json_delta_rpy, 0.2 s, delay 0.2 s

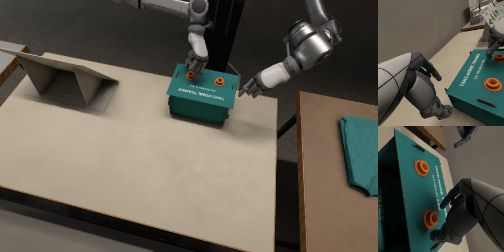R 608 -55 173, 31 -32 -90, 76 65 3, 36, tips 13 14 134, 16 83 135, 7 47 73, -11 44 66. L 685 179 222, -3 -34 -94, -75 63 -21, 40, tips 12 -12 134, 16 -90 136, 7 -47 80, -11 -44 71. Base. Camera 1178 54 797, -45 -8 -89, -24 97 3

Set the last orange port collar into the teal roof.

{"right": {"position": {"x": -17.1, "y": -5.7, "z": 31.4}, "grip": 0.40, "thumb": {"thumb_x": -0.1, "thumb_y": 2.1, "thumb_z": -0.1}, "middle": {"middle_x": 0.0, "middle_y": -0.3, "middle_z": 1.0}, "ring": {"ring_x": 0.0, "ring_y": -0.4, "ring_z": 1.1}}}
